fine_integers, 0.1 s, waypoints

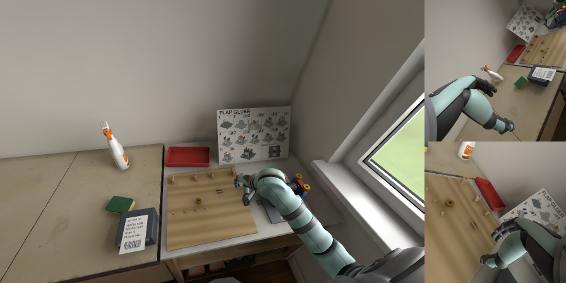R 402 -291 829, 0 0 -100, 100 2 0, 40, tips 13 13 105, 18 66 106, 4 66 106. L 358 380 1119, 0 0 -100, -87 50 0, 64, tips 13 -1 104, 17 -78 106, 3 -77 105. Base. Head -22 36. Camera 127 -32 1399, 69 -30 -66, -37 -93 4
40196,-29136,82934,21935,22448,-41,3968,1283,1329,10473,1782,6559,10556,388,6555,10551,35813,37982,111896,-15740,27160,30,6387,1275,-127,10446,1738,-7811,10562,302,-7739,10488,0,0,0,-3835,6269

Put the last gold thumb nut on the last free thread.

44147,-19088,78084,19667,24529,67,3996,1298,1303,10473,1779,6579,10557,390,6561,10547,35843,37900,111912,-15716,27129,10,6330,1286,-123,10449,1733,-7806,10564,305,-7744,10483,17,-25,-5,-3807,6284
